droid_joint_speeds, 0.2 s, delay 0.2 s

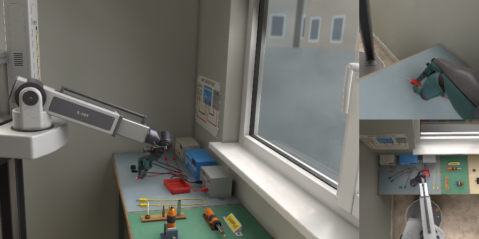R joints -26 68 111 32 -90 -107, 428 289 25, -15 -14 -98, -65 76 -1, 0, tips 16 41 122, 15 65 123, 6 34 76, -8 29 68, -17 31 60. Torso joints 690. Base. Camera 767 -1365 678, -10 97 -22, 99 11 4

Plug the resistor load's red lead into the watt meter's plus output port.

[-0.01, -0.06, -0.074, 0.31, 0.67, 0.75, 1.00, -0.001, 0.006, -0.003, 0.001, -0.007, -0.002, 0.000, 0.000, 0.000, 0.001, 0.001, 0.006, -0.002, 0.000, 0.005, 0.000, 0.000, 0.000, 0.00]
